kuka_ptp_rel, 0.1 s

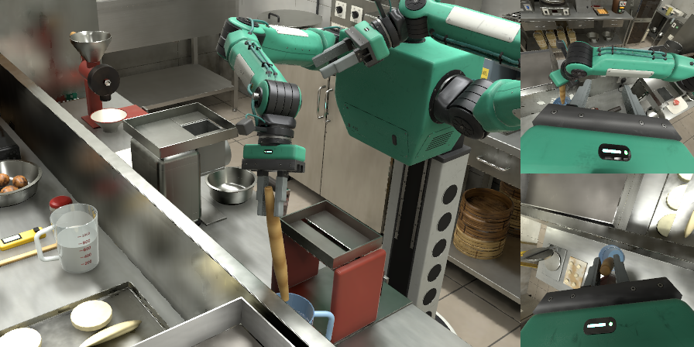R joints 107 -8 -98 63 96 -58 48, 677 249 348, 36 41 -84, 46 -86 -22, 24. L joints 148 57 -104 133 -94 56 -120, 476 145 562, 78 -41 -48, -47 -88 -1, 60. Torso joints 657. Camera 1297 1030 967, -53 -70 -48, -81 59 3

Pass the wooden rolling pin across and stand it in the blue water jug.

R: PTP_REL {A1 -0.77, A2 -0.21, A3 -1.49, A4 0.41, A5 -0.46, A6 1.61, A7 0.75}
R: GRIP(0.3)
L: PTP_REL {A1 0.10, A2 0.00, A3 0.08, A4 -0.11, A5 0.22, A6 0.06, A7 -0.15}
SET_torso({t1 -1.2})
